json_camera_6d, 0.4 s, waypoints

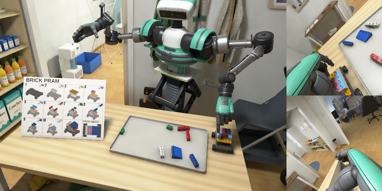R -305 -312 1164, 6 75 -65, -100 4 -4, 96, tips 15 -12 123, 21 106 124, 4 106 125, -13 107 122, -28 104 102. L 358 138 1047, 3 89 45, 29 -44 85, 52, tips 15 -1 124, 15 -92 126, 7 -43 74, -10 -41 66, -22 -39 60. Camera 732, 2 -87 -48
{"right": {"position": [-0.305, -0.312, 1.164], "rotation": [0.005, -0.655, -0.755, -0.998, 0.039, -0.041], "gripper": 0.096, "thumb": [0.015, -0.012, 0.123], "index": [0.021, 0.106, 0.124], "middle": [0.004, 0.106, 0.125], "ring": [-0.013, 0.107, 0.122], "little": [-0.028, 0.104, 0.102]}, "left": {"position": [0.358, 0.138, 1.047], "rotation": [-0.956, -0.103, 0.275, 0.291, -0.443, 0.848], "gripper": 0.052, "thumb": [0.015, -0.001, 0.124], "index": [0.015, -0.092, 0.126], "middle": [0.007, -0.043, 0.074], "ring": [-0.010, -0.041, 0.066], "little": [-0.022, -0.039, 0.060]}}

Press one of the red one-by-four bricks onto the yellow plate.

{"right": {"position": [-0.305, -0.312, 1.163], "rotation": [0.005, -0.655, -0.756, -0.998, 0.039, -0.041], "gripper": 0.096, "thumb": [0.015, -0.012, 0.123], "index": [0.021, 0.106, 0.124], "middle": [0.004, 0.106, 0.125], "ring": [-0.013, 0.107, 0.122], "little": [-0.028, 0.104, 0.102]}, "left": {"position": [0.295, 0.140, 1.091], "rotation": [-0.701, -0.328, 0.633, 0.713, -0.322, 0.622], "gripper": 0.053, "thumb": [0.015, -0.001, 0.124], "index": [0.015, -0.092, 0.126], "middle": [0.007, -0.043, 0.073], "ring": [-0.010, -0.041, 0.067], "little": [-0.021, -0.039, 0.059]}}
